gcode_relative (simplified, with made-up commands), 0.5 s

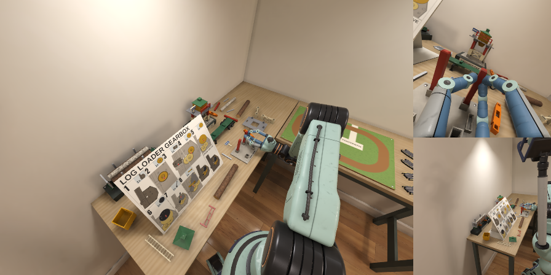R 459 -300 88, 88 47 5, 47 -88 -5, 7, tips 0 -18 147, 6 4 146, -6 5 143. Base. Camera 42 174 719, 59 -31 -74, -46 -89 0

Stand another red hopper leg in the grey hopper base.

G91 G1 X-0.6 Y0.5 Z-1.0 A0.0 B0.0 C0.0 S12.2
M100 (thumb) 1.0 -17.6 7.2
M100 (index) 5.6 9.7 2.5
M100 (middle) -6.7 10.7 4.8
